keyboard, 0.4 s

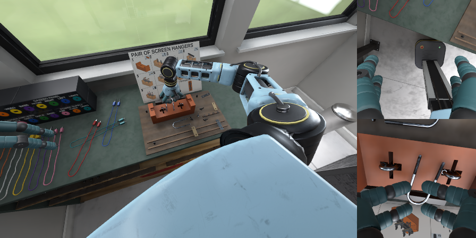R -39 536 452, -2 100 2, -91 -1 -42, 12, tips 19 -14 109, 19 14 109, -19 14 109, -19 -14 109. L -342 250 61, 0 100 0, 81 0 59, 112, tips 19 66 131, 19 -66 131, -19 -66 131, -19 66 131. Base. Head -36 58. Camera 630, 0 85 52, 100 0 0

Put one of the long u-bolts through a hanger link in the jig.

R> d5 r3 s12 e8
